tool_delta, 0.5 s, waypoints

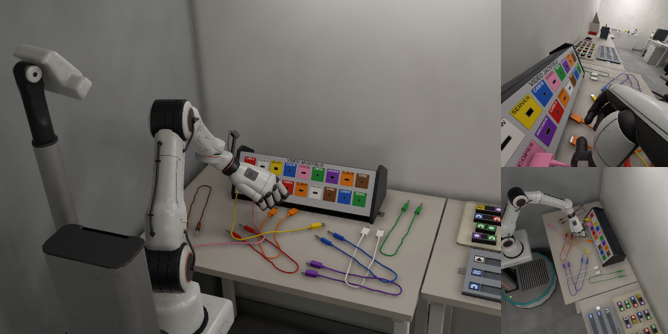R -10 1119 1732, 22 91 36, 86 0 -51, 16, tips 25 40 155, 24 94 157, 9 61 105, -14 57 94, -31 55 84. Base. Camera 1178, -3 50 87, 100 7 0

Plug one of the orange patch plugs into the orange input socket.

R476500551500500500499t499500499i500500500m500501500r500500500l501500500 B500500500
